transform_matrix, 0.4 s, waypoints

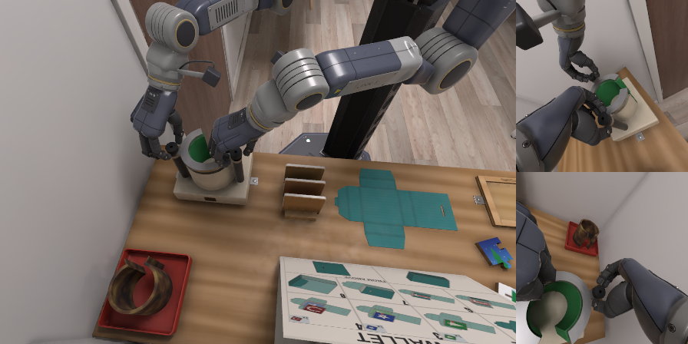R 616 -124 172, -1 -1 -100, 98 22 -1, 30, tips 15 24 125, 23 69 125, 6 69 125, -10 41 58, -22 41 53. L 520 -12 171, -1 0 -100, -68 73 0, 28, tips 15 -26 124, 21 -69 125, 4 -69 125, -12 -64 122, -27 -66 109. Base. Camera 706 260 640, -34 -37 -86, -72 70 -2
right matrix: -0.215 0.976 -0.005 0.616 0.976 0.215 -0.007 -0.124 -0.005 -0.007 -1.000 0.172; gripper: 0.030; thumb: 0.015 0.024 0.125; index: 0.023 0.069 0.125; middle: 0.006 0.069 0.125; ring: -0.010 0.041 0.058; little: -0.022 0.041 0.053
left matrix: -0.733 -0.681 -0.005 0.520 -0.681 0.733 -0.002 -0.012 0.005 0.002 -1.000 0.171; gripper: 0.028; thumb: 0.015 -0.026 0.124; index: 0.021 -0.069 0.125; middle: 0.004 -0.069 0.125; ring: -0.012 -0.064 0.122; little: -0.027 -0.066 0.109
base: 0.000 0.000 0.000

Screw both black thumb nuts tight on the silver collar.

right matrix: -0.771 0.637 -0.005 0.615 0.637 0.771 0.000 -0.126 0.004 -0.003 -1.000 0.171; gripper: 0.031; middle: 0.006 0.070 0.125; ring: -0.010 0.040 0.064; little: -0.021 0.038 0.057
left matrix: -0.162 -0.987 0.000 0.521 -0.987 0.162 0.006 -0.014 -0.006 0.001 -1.000 0.171; gripper: 0.030; thumb: 0.015 -0.024 0.124; middle: 0.004 -0.070 0.125; ring: -0.012 -0.070 0.122; little: -0.027 -0.072 0.109
